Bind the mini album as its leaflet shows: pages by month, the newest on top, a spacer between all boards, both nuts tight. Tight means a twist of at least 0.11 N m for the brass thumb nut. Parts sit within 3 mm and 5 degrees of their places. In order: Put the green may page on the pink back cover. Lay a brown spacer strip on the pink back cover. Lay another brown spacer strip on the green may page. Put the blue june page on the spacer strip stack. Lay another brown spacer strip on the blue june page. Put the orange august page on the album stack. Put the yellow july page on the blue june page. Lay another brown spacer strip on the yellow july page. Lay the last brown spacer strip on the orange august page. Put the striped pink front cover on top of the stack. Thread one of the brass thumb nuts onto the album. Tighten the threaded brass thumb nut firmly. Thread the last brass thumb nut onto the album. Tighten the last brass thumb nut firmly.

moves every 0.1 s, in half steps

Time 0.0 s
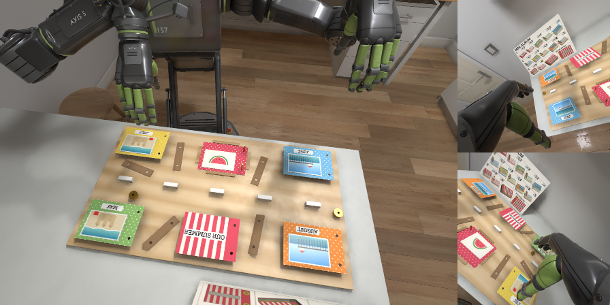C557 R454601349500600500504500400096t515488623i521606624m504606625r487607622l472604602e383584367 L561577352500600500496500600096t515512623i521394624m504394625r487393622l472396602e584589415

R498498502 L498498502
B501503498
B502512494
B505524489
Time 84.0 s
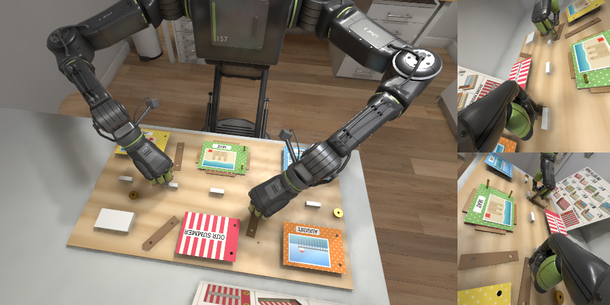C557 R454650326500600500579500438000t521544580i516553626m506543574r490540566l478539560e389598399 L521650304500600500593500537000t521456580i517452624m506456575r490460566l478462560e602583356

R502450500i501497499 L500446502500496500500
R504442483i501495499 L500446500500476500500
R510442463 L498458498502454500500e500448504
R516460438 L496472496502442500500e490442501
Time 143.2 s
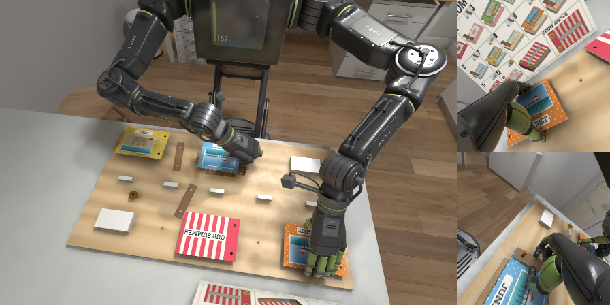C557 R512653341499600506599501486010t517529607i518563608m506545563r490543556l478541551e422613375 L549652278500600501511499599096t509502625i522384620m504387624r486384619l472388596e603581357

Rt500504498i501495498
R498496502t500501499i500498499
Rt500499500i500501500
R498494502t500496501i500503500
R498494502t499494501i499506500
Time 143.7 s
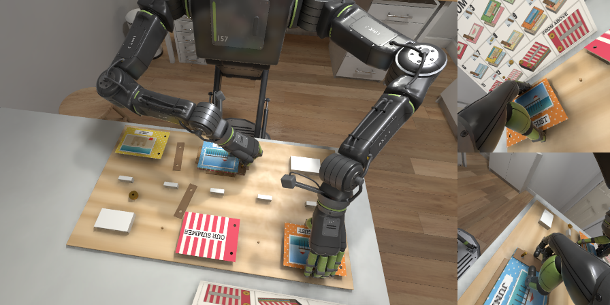C557 R512653341499600506599501486012t517528607i518564608m506545563r490543556l478541551e422613375 L549652278500600501511499599096t509502625i522384620m504387624r486384619l472388596e603581357

R500492502t499494500i499508500m500499505r500500503l500499502
R500488502t500496499m500499506r500499504l500498505
R498480502m500500506r500498507l500499504
R498470500m500500506r500499504
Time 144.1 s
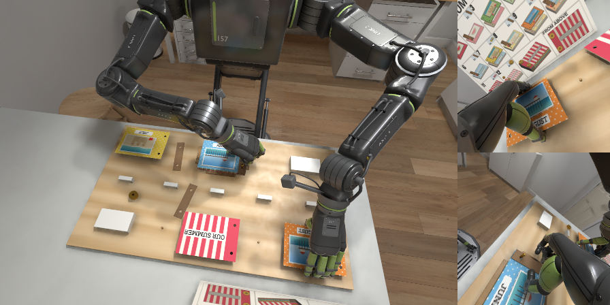C557 R512651342499600506599501486022t516522607i517572608m506544568r490541560l478540555e422612374 L549652278500600501511499599096t509502625i522384620m504387624r486384619l472388596e603581357

R498456500m500500505r500501503l501500502
R492448505500504500500m500499504r500500502
R467448507498520500500r500500502
R437454513498538500500m500500501l500500502
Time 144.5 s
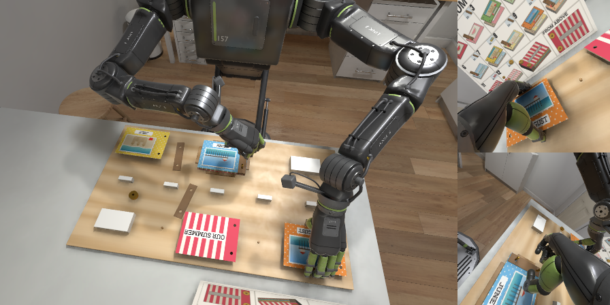C557 R509640342500600505598501480022t517521607i517572608m506543574r490541564l479540557e419607374 L549652278500600501511499599096t509502625i522384620m505387624r486384619l472388596e603581357

R413470517498550500500r500500502 L498498502500498500500
R400488521500556500500
R396498521500560502500r500499501e413486571 L498498502
R395500519500560502500l501499501
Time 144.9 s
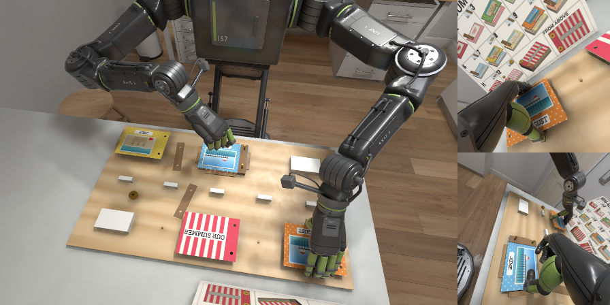C557 R488637346501600503581501441022t517521607i517572608m506544574r490541566l478540559e400604387 L549652278500600502510498599096t509502625i522384620m505387624r486384619l472388596e603581357

R397500519500558502500
R398500521500560502500
R398498521498560502500
R397498519500558504500
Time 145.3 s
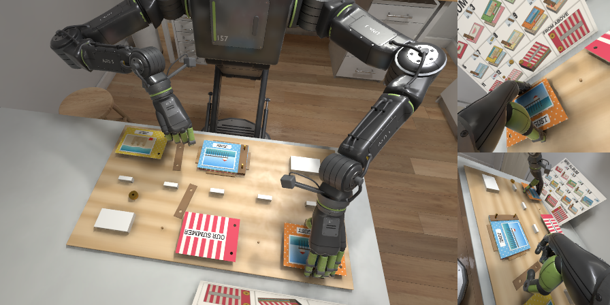C557 R465637350502600502546501411022t517521607i517572608m506544574r490540566l479539560e386601406 L549652278500600502510498599096t509502625i522384620m505387624r486384619l472388596e602581357

R401498518500556504500
R409500517500552504500
R417500515500548502500
R427502514500542502500
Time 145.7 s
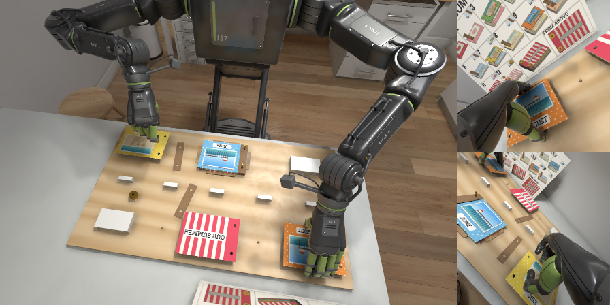C557 R444637354501600501508501400022t517521607i517572608m506544574r490540566l479539560e379596421 L549652278500600502510498599096t509502625i522384620m505387624r486384619l472388596e602581357

R439506512500536502500
R453512511502528502500
R469518507502520502500
R484520504500512502500
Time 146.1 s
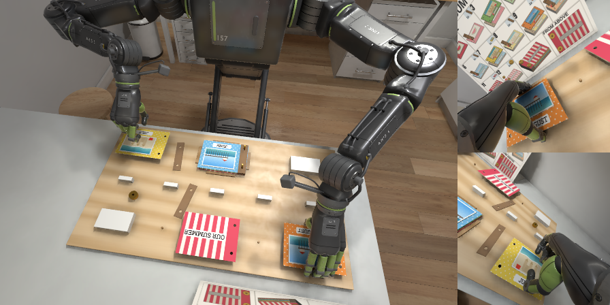C557 R433640356500600502485502401022t517521607i517572608m506544574r490540566l479539560e377594428 L549652278500600502510498599096t509502625i522384620m505387624r486384619l472388596e602581357

R494512503500506502500
R500504502
R502500502
hold
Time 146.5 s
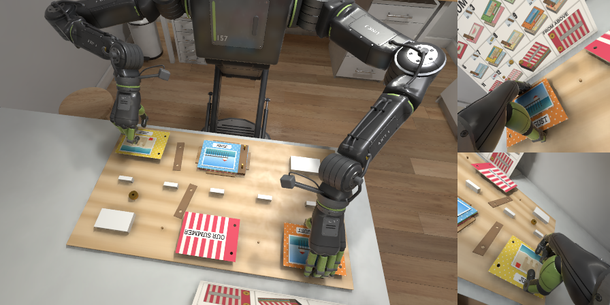C557 R432642356500600502483502402022t517521607i517572608m506544574r490540566l479539560e377595428 L549652278500600502510498599096t509502625i522384620m505387624r486384619l472388596e602581357

hold
hold
hold
R504496500
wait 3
Rt500499501i500502501m500500501
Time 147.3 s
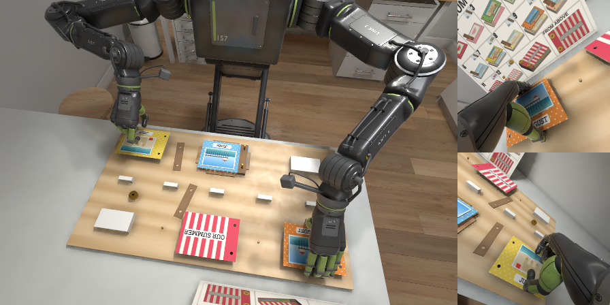C557 R433641355500600502483502402022t517521607i517572608m506544574r490540566l479539560e377595427 L549652278500600502510498599096t509502625i522384620m505387624r486384619l472388596e602581357

Rt500490509i500513504m499504512r500500506l500500501
Rt500473514i501536506m498527535r499507527l500500515
Rt500456507i503545502m498564538r496544547l497520540
Rt498456493i505541494m499578520r494580535l492562539
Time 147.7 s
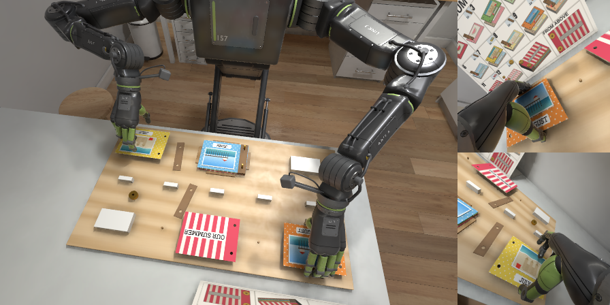C557 R433642355500600502483502402096t517486620i518614614m504586616r484561608l478546590e377595427 L549652278500600502510498599096t509502625i522384620m505387624r486384619l472388596e602581357

Rt497469487m500556501r496577512l490584508
R500498502t498486490i502510495m500525494r503544494l494562487
Rt500495495m500510495r504516493l499525484
Rt501498497m500506497r503509494l501506494
